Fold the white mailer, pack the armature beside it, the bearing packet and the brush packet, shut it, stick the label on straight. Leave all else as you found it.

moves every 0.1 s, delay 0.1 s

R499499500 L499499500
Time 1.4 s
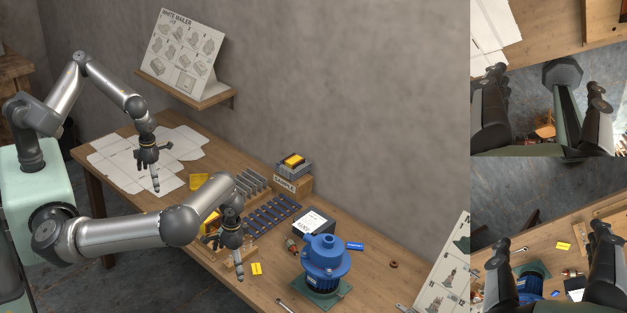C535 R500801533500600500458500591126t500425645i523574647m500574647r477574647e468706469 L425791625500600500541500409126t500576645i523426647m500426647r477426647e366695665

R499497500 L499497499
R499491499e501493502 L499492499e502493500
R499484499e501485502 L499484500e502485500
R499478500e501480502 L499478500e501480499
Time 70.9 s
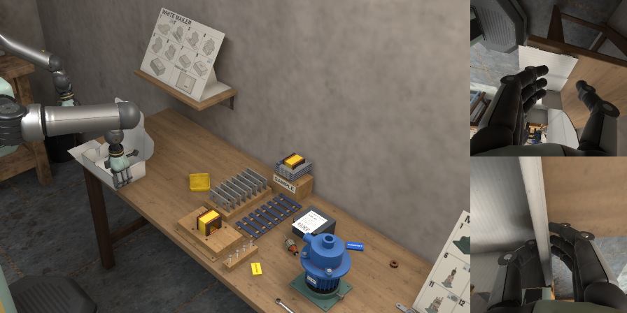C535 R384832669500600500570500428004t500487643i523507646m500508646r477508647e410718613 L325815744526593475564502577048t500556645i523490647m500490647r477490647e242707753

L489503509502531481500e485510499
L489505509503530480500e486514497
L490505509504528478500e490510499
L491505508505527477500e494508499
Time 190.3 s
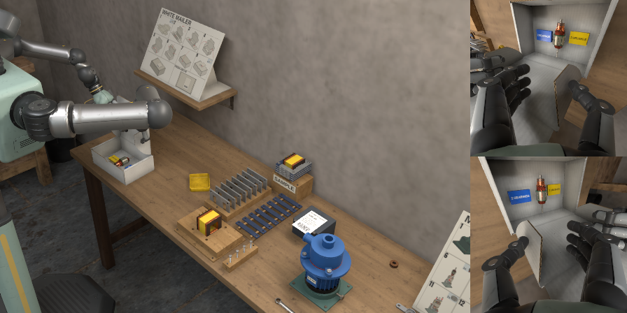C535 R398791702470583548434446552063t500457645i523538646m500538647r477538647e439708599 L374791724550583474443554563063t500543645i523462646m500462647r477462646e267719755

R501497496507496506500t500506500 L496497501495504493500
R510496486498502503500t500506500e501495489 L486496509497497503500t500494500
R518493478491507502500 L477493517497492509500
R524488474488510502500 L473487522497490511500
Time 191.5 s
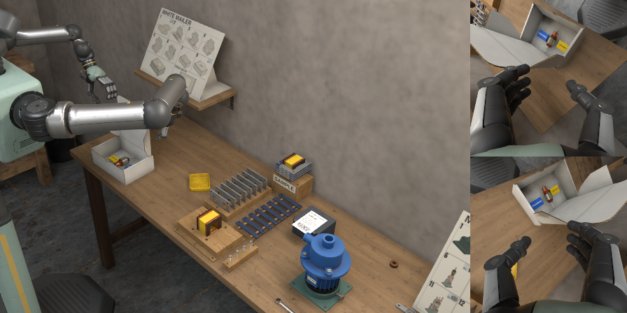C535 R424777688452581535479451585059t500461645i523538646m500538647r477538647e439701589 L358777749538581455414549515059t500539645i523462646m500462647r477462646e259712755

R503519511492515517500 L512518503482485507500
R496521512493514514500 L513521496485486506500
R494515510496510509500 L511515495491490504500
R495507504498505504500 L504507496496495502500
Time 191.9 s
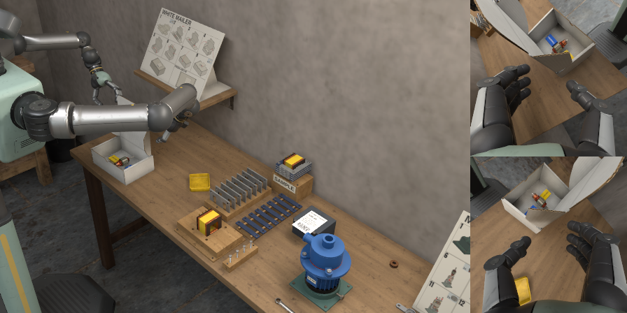C535 R425785693441572537508460591059t500461645i523538646m500538647r477538647e439709596 L364785750541572444409540485059t500539645i523462646m500462647r477462646e267717755

R498500500
hold
hold
R492503502 L502504491
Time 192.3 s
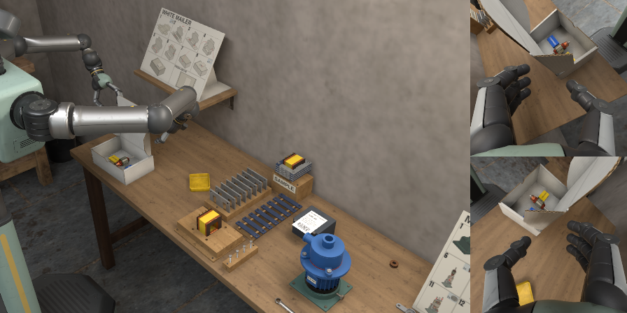C535 R424786694441571537511461592059t500461645i523538646m500538647r477538647e439711597 L364786749542571444410538482059t500539645i523462646m500462647r477462646e268719755

R484507504 L504508483
R479508506 L506508480
R478506508 L508506479
R478503510 L510504479
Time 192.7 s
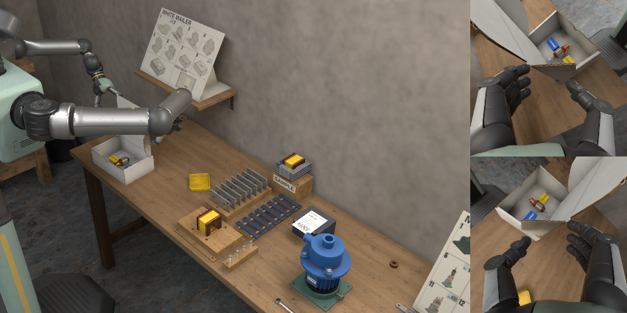C535 R418789697441572537511461592059t500461645i523538646m500538647r477538647e439713597 L367789743542571444409538482059t500539645i523462646m500462647r477462646e267721755

R479502510501500500500 L512501480501499499500
R478501510502501499500 L512501478502499498500
R476502508503502497500 L509502476503499497500
R476505502505503495500 L502505475504498495500
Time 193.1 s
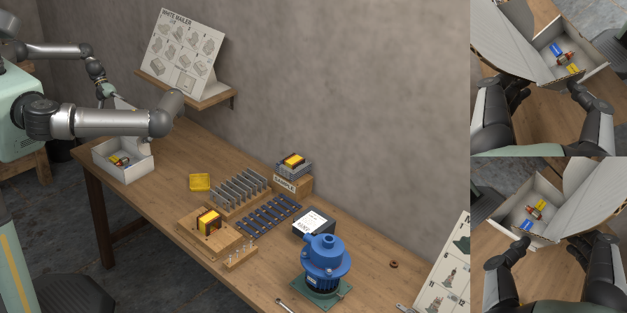C535 R408790701442572539511460591060t500460645i523538646m500538647r477538647e438716599 L372790734543572446410540482060t500540645i523462646m500462647r477462646e268725754

R477508494507504494500e501508481 L495509477506496493500
R479512487509504493500 L488512479508495492500
R482514483510505491500 L484515481510495491500t500500501i500501501
R484517482510506490500 L483518483510495491500
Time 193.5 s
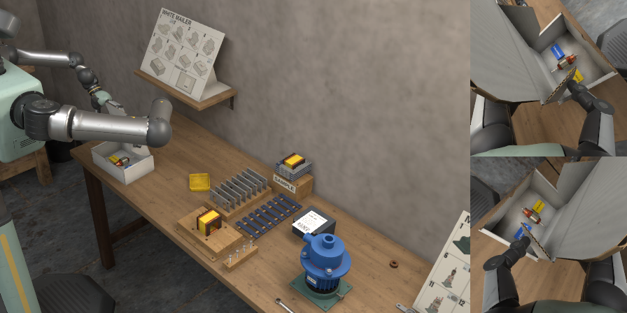C535 R399794698452572550512449585060t500460645i523539646m500538647r477538647e439720591 L370795725554572456416551481060t500540645i523460646m500462647r477462646e259729753

R487519482509505491500 L483519486510495491500i500503501
R492521482508505492500i500498500 L482520490509495492500i500504500e471505492
R496520482507504492500 L481520495508496493500t500499500
R502518480506503493500 L481518501507497494500i500505499
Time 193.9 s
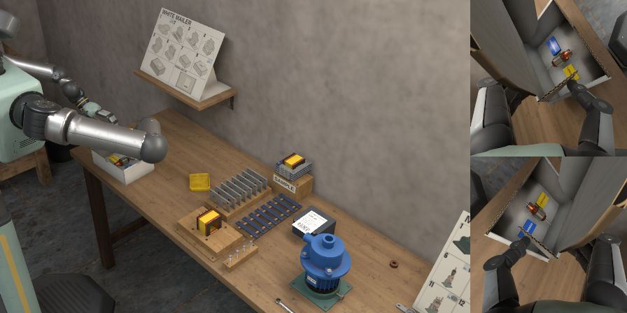C535 R395803691466570563511437577060t500460645i523539646m500538647r477538647e437725577 L363803720565570471424563484060t500540645i523459647m500462647r477462646e244733749

R506517480505503494500i500497500 L480517505506497495500
R505518482505503494500 L481518504506497495500i500505499
R501520485506503494500 L485520501507497495500
R498523488506504493500 L488523498508496495500t500501500i500505500
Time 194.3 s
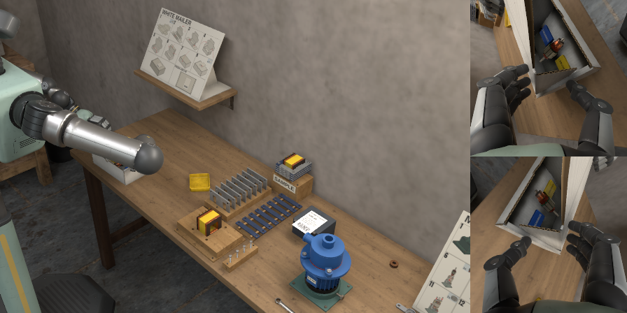C535 R398810684476567570508430571056t500464644i523539647m500538647r477538647e434729567 L355810722572567481430571487057t500537645i523461647m500462647r477462646e234734745

R497528491505504492500t500492501 L493525496508496495500
R498529494504504493500t500483503i500501500 L495523497507496496500i500506500
R499527497503504494500t500473506i500501500e496516504 L497518499506497496500i500507499
R500523499t500464509 L498512499504498498500
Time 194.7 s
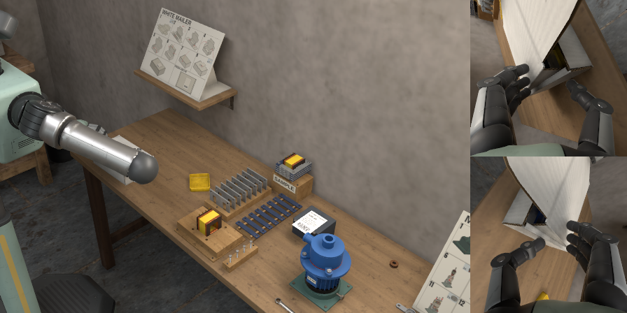C535 R397817680486563576504423564035t500486636i523537646m500538647r477538647e432734563 L352820720577564493436576491060t500539645i523461647m500461647r477462646e230739742

R499508505502500498500t500478504
Rt500496500 Lm500502500
Rt500504500 Li500502500m500501500
R498498498
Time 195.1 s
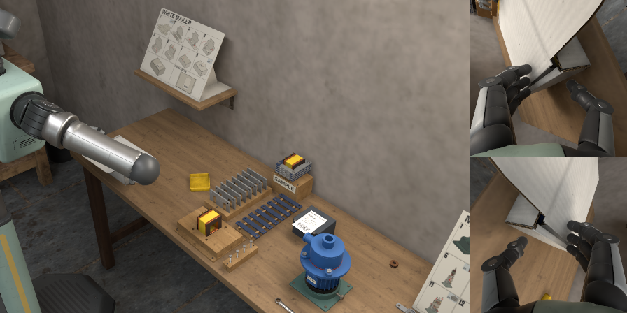C535 R397822681489563577503423564065t500456645i523538646m500538646r477538647e431737564 L352822721577563495437577492060t500539645i523465646m500462647r477462646e230741741

Rt500504500 Li500501501
L501500500i500500501
R499498500 L502499499
R499498500 Li500499500
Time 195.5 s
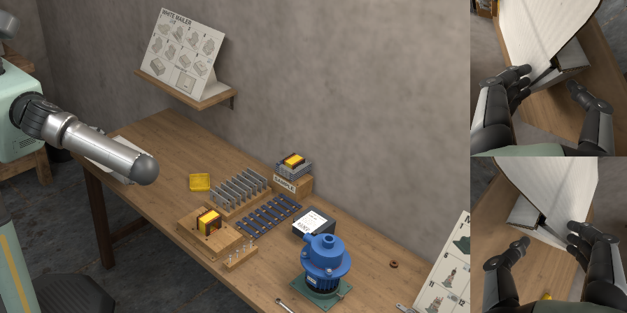C535 R396822680489563577503423564061t500460645i523538646m500538646r477538647e431737564 L352822721578563495437577492060t500539645i523464647m500462647r477462646e230741741

hold
Li500499500
Li500499500
R503492499499499502500 L499492503498501501500t500503500i500496500m500497500r500497500
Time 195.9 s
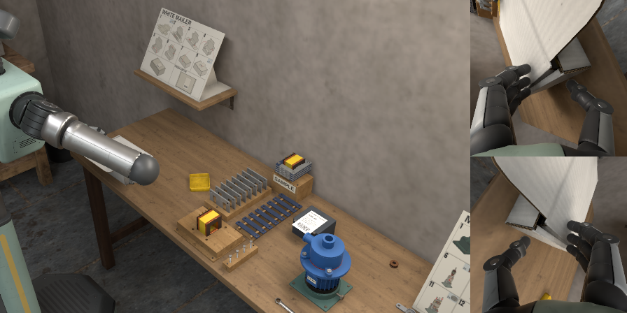C535 R396821680489563577503423564061t500460645i523538646m500538646r477538647e431737564 L352822720578563495437577492060t500539645i523463647m500462647r477462646e230741741

R509478499496497506500 L498478509494504504500t500507500i500491500m500494500r500494500
R515468501494493506500 L500467514494508506500t500510500i500487500m500490500r500491500
R518466505493489502500 L505462516498512507500t500512500i500487500m500489500r500489500
R517470513493484495500 L513464513504517507500t500513500i500489500m500488500r500488500e521482515
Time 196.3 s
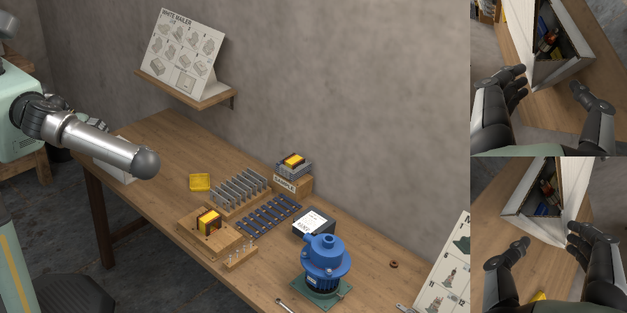C535 R401811681479567572502427568061t500460645i523538646m500538647r477538647e433730563 L352812725573567485432573493073t500546645i523454647m500455647r477455647e229734743

R515475523494479487500 L522467509512522505500t500513500i500490500m500488500r500488500e534487517
R511481530496475482500 L528471503518526504500t500513500i500490500m500488500r500488500e544492517
R507485532497473479500 L531473497521528503500t500513500i500489500m500488500r500488500e551491516
R505489530497472478500 L530474491522529502500t500512500i500488500m500488500r500488500e552487514
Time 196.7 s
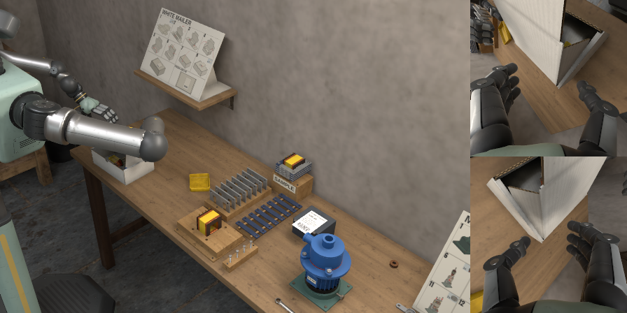C535 R406802691473576559464436568061t500460645i523538646m500538647r477538647e437722575 L362798728561576476431565532101t500560646i523441647m500441647r477441647e242729750

R503493526497471479500e503480555 L527476485522529501500t500513499i500490500m500490500r500491500
R501496522497470480500 L525476481522530500500t500507501i500492500m500491500r500492500
R500498518496470481500 L523476480521530500500t500505501i500494500r500494500
R500501516495469482500 L521478479521530501500t500504500
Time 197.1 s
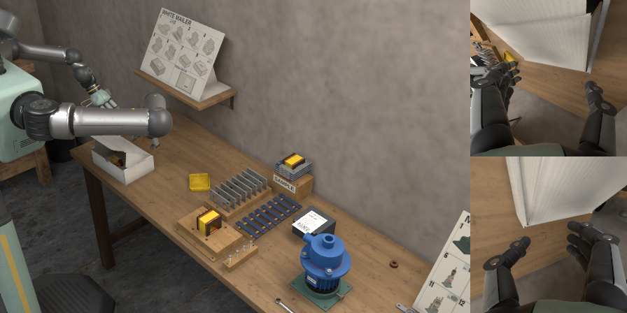C535 R408800702476587544421456543061t500460645i523538646m500538647r477538647e439714598 L374788721549584479456546577126t500572646i523428647m500427647r477429647e264722754

R500502515495469484500 L517482480521530502500t500503499
R500502516495468485500 L512485482521530502500
R499503519495467487500e481482552 L506487484521530503500
R498504523495466489500 L501491486521529505500e537470491
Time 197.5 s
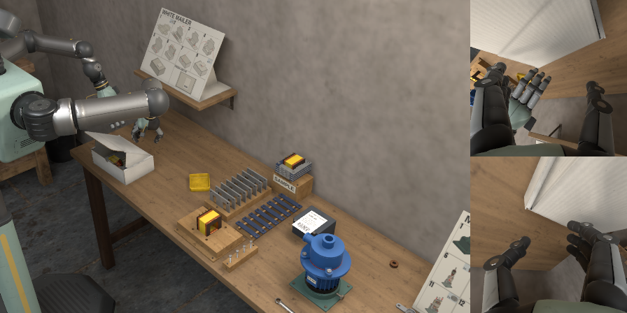C535 R408802709481594526402480501061t500460645i523538646m500538647r477538647e434707618 L381781714539591487497516599126t500575645i523425647m500426647r477426647e284713754

R497506528495466491500 L499493487521528505500e536460487
R496508532495466492500 L499493487521529506500e537456482
R495509534495467493500 L499493488519528507500e536454477
R495508532495470495500 L498495489517525508500e532462476
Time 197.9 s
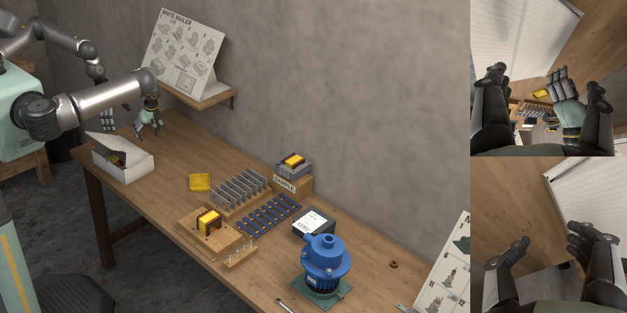C535 R407805722484598509413490452061t500460645i523538646m500538647r477538647e420702643 L381778708528596502541486590126t500575645i523426647m500426647r477426647e300697748

R496506527496474496500 L498495491514522507500e526472478
R496503519498482497500 L499496493509515505500e517479483
R498500508500493498500 L499498496504506502500
hold
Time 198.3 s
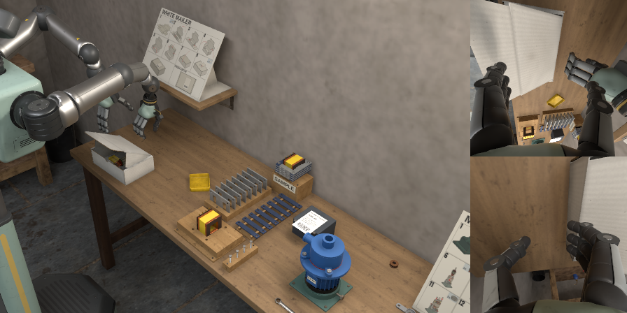C535 R405808732487599499433490427061t500460645i523538646m500538647r477538647e398707662 L380777706521597513565476572126t500575645i523426647m500426647r477426647e311682739

hold
hold
R499500498
hold
